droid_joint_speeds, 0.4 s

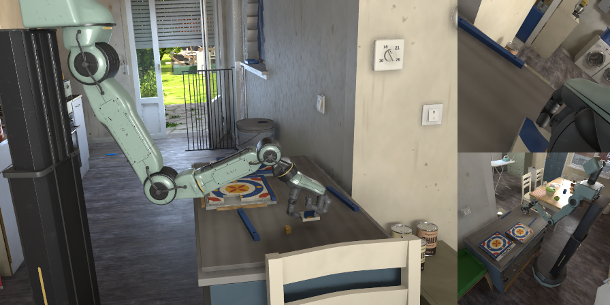R joints -1 18 95 6 -76 -10, 691 46 53, 1 -1 -100, 98 18 1, 32, tips 21 21 133, 22 90 132, 8 54 76, -14 50 68. Torso joints 701. Base. Camera 560 -1166 617, -9 96 -27, 100 8 -5

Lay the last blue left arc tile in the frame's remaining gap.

[-0.03, -0.19, 0.39, 0.57, -0.43, -0.84, 0.86, 0.000, 0.000, 0.000, 0.000, 0.000, 0.000, 0.000, 0.000, 0.000, 0.000, 0.005, -0.001, 0.000, 0.000, 0.000, 0.000]
